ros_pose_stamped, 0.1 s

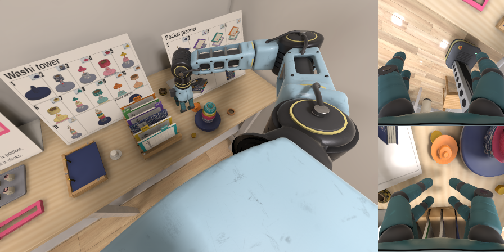R 437 -291 54, 7 -4 -100, -97 24 -7, 25, tips 19 -21 131, 19 21 131, -19 21 131, -19 -21 131. L 267 433 249, -1 0 -100, 34 -94 -1, 112, tips 19 66 131, 19 -66 131, -19 -66 131, -19 66 131. Base. Head -40 59. Camera 104 -43 557, 40 -33 -85, -64 -77 0
right_pose: {position: {x: 0.4365, y: -0.2910, z: 0.0541}, orientation: {x: -0.616, y: 0.787, z: -0.035, w: 0.015}}
right_gripper: {position: 0.0252}
right_thumb: {thumb_x: 0.0190, thumb_y: -0.0206, thumb_z: 0.1310}
right_index: {index_x: 0.0186, index_y: 0.0208, index_z: 0.1313}
right_middle: {middle_x: -0.0186, middle_y: 0.0211, middle_z: 0.1309}
right_ring: {ring_x: -0.0186, ring_y: -0.0209, ring_z: 0.1310}
left_pose: {position: {x: 0.2673, y: 0.4327, z: 0.2488}, orientation: {x: -0.985, y: -0.173, z: 0.003, w: 0.003}}
left_gripper: {position: 0.1117}
left_thumb: {thumb_x: 0.0186, thumb_y: 0.0661, thumb_z: 0.1310}
left_index: {index_x: 0.0186, index_y: -0.0661, index_z: 0.1310}
left_middle: {middle_x: -0.0186, middle_y: -0.0661, middle_z: 0.1310}
left_ring: {ring_x: -0.0186, ring_y: 0.0661, ring_z: 0.1310}
base: {forward: 0.0000, left: 0.0000, turn_left: 0.000}
head: {pan: -0.698, tilt: 1.024}

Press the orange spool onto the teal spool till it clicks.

right_pose: {position: {x: 0.4353, y: -0.3005, z: 0.0532}, orientation: {x: -0.534, y: 0.842, z: -0.070, w: 0.000}}
right_thumb: {thumb_x: 0.0190, thumb_y: -0.0206, thumb_z: 0.1309}
right_index: {index_x: 0.0186, index_y: 0.0207, index_z: 0.1311}
right_middle: {middle_x: -0.0186, middle_y: 0.0207, middle_z: 0.1306}
right_ring: {ring_x: -0.0186, ring_y: -0.0205, ring_z: 0.1307}
left_pose: {position: {x: 0.2674, y: 0.4328, z: 0.2487}, orientation: {x: -0.985, y: -0.173, z: 0.002, w: 0.003}}
base: {forward: -0.0001, left: -0.0002, turn_left: 0.000}
